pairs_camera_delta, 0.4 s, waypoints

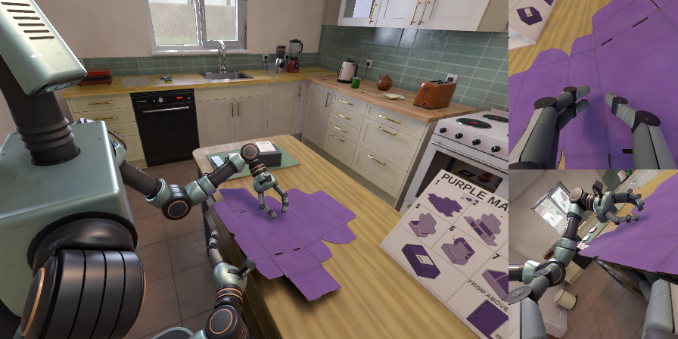R -65 215 688, -5 -43 90, 75 58 32, 100, tips 0 -59 146, 12 58 147, -12 58 147. L 90 147 878, 46 88 -15, -88 43 -20, 22, tips 0 26 148, 12 -13 147, -12 -14 146. Base. Camera 1473, 3 -85 -52

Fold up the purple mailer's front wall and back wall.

R: position x=-5 y=+17 z=+7 rotation rx=+0.9 ry=+0.7 rz=-1.2 grip=-1 index index_x=+0 index_y=+0 index_z=+0 middle middle_x=+0 middle_y=+0 middle_z=+0 | L: position x=-55 y=+17 z=-33 rotation rx=+0.0 ry=+3.5 rz=+2.2 grip=-10 thumb thumb_x=+0 thumb_y=-11 thumb_z=-3 index index_x=+0 index_y=+0 index_z=+0 middle middle_x=+0 middle_y=+0 middle_z=+0 | base forward=+0 left=+0 turn_left=+0.0
